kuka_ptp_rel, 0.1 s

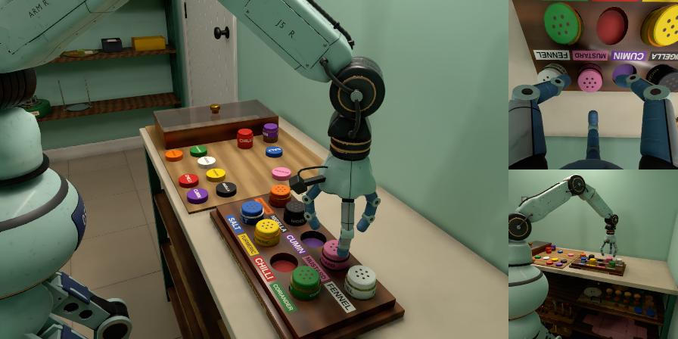R joints 35 45 77 5 51 -99, 482 -350 93, 1 -1 -100, 49 87 -1, 76, tips 0 -46 146, 39 23 147, -40 23 146. Torso joints 281. Base. Camera 136 -768 494, 36 81 -47, 91 -40 0

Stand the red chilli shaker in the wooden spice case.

PTP_REL {A1 -1.99, A2 -1.44, A3 2.75, A4 -0.03, A5 -1.38, A6 1.72}
